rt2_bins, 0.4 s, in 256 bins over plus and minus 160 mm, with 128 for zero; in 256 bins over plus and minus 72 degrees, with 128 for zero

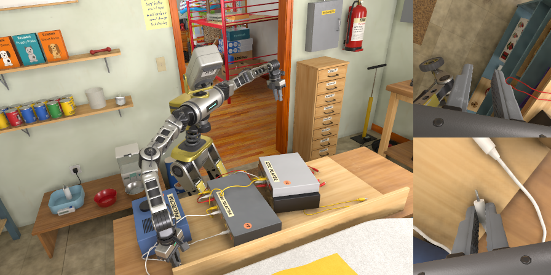R 323 -694 27, 6 4 -100, 8 -100 -3, 11. L 344 402 272, 16 5 -99, 88 -45 12, 24. Base. Camera 850 -1180 897, -50 73 -47, 85 51 -10

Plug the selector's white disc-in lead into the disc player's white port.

0 132 129 128 128 128 128 254 128 128 128 128 128 128 198 128 128 128
